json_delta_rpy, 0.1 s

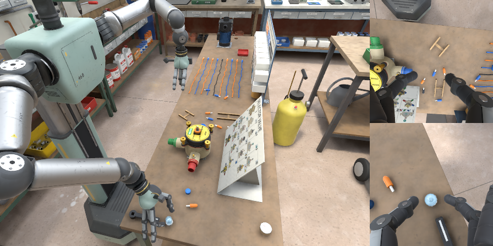R 531 -340 59, 55 -17 -82, -29 -96 0, 44, tips 0 -31 145, 23 99 133, 0 30 146, -23 102 129. L 454 301 285, 0 0 -100, -1 100 0, 47, tips 0 33 145, 23 -103 129, 0 -32 147, -23 -103 129. Base. Camera 725 -681 857, -21 73 -65, 97 23 -5

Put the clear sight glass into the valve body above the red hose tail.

{"right": {"position": {"x": 0.2, "y": 0.6, "z": -9.2}, "grip": 0.34}, "left": {"grip": 0.37}}
